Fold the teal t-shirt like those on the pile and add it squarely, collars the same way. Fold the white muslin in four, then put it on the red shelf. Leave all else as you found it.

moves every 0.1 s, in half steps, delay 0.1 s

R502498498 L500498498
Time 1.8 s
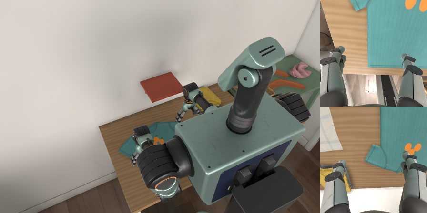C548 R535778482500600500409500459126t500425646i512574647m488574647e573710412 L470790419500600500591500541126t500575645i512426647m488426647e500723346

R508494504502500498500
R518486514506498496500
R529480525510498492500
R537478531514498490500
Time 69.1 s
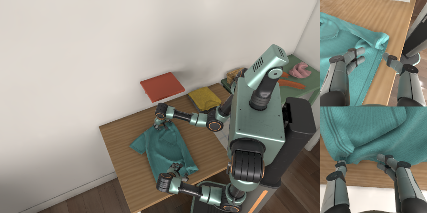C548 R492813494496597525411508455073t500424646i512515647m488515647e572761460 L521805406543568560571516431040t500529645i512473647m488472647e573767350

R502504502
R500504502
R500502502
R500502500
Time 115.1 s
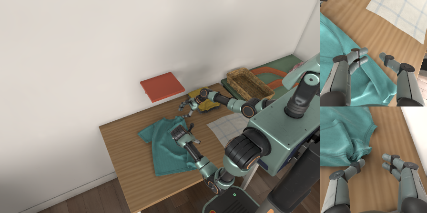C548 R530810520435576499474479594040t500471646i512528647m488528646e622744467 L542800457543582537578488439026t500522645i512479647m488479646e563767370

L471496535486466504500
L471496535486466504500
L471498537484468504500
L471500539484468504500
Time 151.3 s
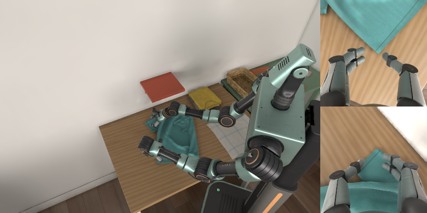C548 R477808500439576521517487598039t500471646i512528647m488528647e589756463 L484802430517594528563512423040t500529646i512472646m488472647e546751378

R496502508500510498500 L510514508496536504500
R498506508500510498500 L510512508496534502500
R498506508500510498500 L512514508496536502500
R496504508500510498500 L512514510498536504500
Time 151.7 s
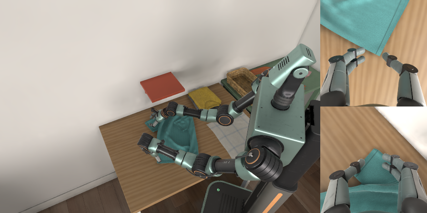C548 R476809502442578524523487596039t500471646i512528647m488528647e586754464 L486805432522595521540510409040t500529646i512472646m488472647e544748382

R496506508500510496500 L512516510498536504500
R496506508500512496500 L510518508496536504500
R496508508498514496500 L510518506496534502500
R494512512498516496500 L512522506498526502500
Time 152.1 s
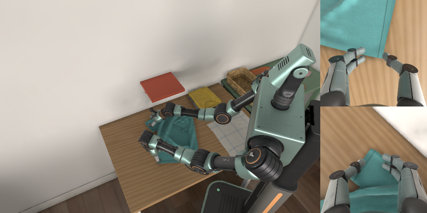C548 R475811504446579529531487594039t500471646i512528647m488528647e583752465 L488809434524596512514509401040t500529646i512472646m488472647e543745385

R492514514500520494500 L512526506500516502500
R494512512500518494500 L510524504
R498508508498514496500 L506516502
R502504504500508498500 L504506500
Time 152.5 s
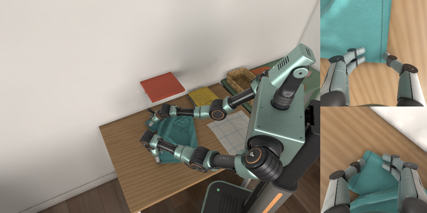C548 R473815507454581535542486590039t500471646i512528647m488528647e576746467 L490815435525596509504508400040t500529646i512472646m488472647e542743387

hold
R504496498500500500500
hold
hold
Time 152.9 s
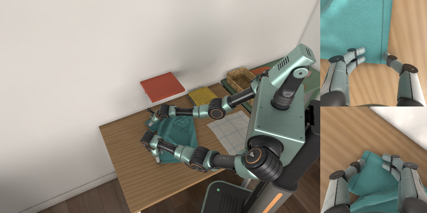C548 R473815507455582536545486588039t500471646i512528647m488528647e574744468 L490815435524597509504508400040t500529646i512472646m488472647e542743388

L502498498
hold
L502498496
R502496498
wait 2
L500500498
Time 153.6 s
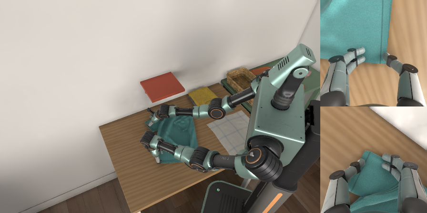C548 R473815507455582536544486588039t500471646i512528647m488528647e574744468 L490815435524597509504508400040t500529646i512472646m488472647e542743387

R502500500 L496502500
R502504502 L492504502
R502506502 L490508502
R502504502 L494510500
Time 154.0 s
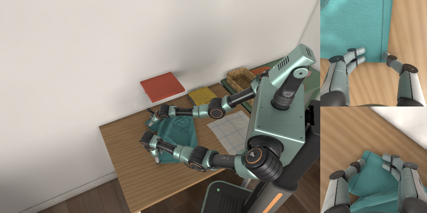C548 R473816507455582536544486588039t500471646i512528647m488528647e573743468 L489816435524597509504508400040t500529646i512472646m488472647e540741388

R502502500 L500508498
R500502500 L502510498
L502508498
Lt500502501
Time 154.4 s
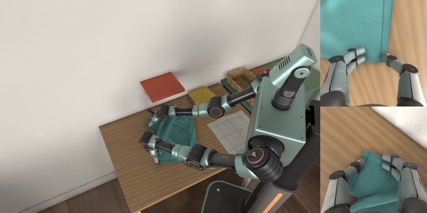C548 R473817508455582536544486588039t500471646i512528647m488528647e572742469 L488817435524597509504508400039t500528645i512472646m488472647e537738388

R500502500
Rt500499500
R502502500 L502506498
R502504500
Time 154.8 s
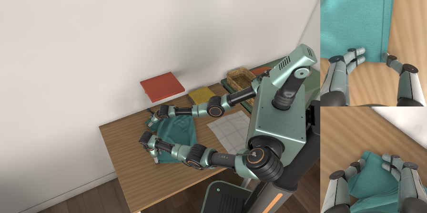C548 R473817508455582536544486589039t500472645i512528647m488528647e572741470 L488817435525597508504508400039t500528645i512472646m488472647e537738388

hold
Lt500503501
Rt500498501
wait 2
Rt500502501i500496500m500496500 Lt500499501i500503500m500504500
Rt500504500i500495500m500495500 Lt500496500i500505500m500505500
Rt500505500i500495500m500495500 Lm500505500
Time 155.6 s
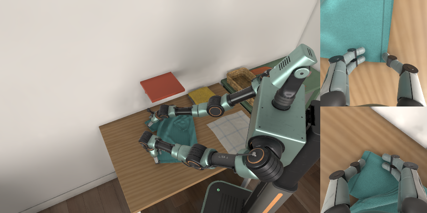C548 R472817508454582535544486589038t500472645i512527647m488527647e571741470 L488817435525597509504508400039t500528645i512472646m488472647e537738388

Rt500505500i500495500m500495500 Lt500495500i500505500m500505500
R504504502t500505500i500495500m500495500 L504508500t500496500i500505500m500506500
Rt500505500i500495500m500495500 Lt500496500i500505500
R504504500t500505500i500495500m500495500 L506506500t500496500i500505500m500506499
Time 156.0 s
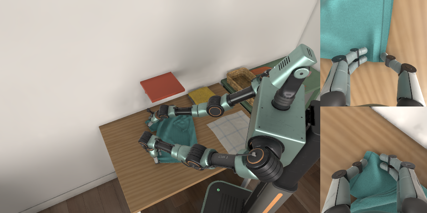C548 R472817508454582536544486589027t500478645i512521647m488522647e571741470 L487817435524597509504508400029t500524645i512478646m488477647e537738388

Rt500504500i500495500m500495500 Lt500496500i500505500m500506499
Rt500504500i500495500m500495500 Lt500496501i500505500m500506500
Rt500504500i500495500m500495500 Lt500497501i500505500
Rt500504500i500495500m500494500 Lt500496500i500505500m500504500
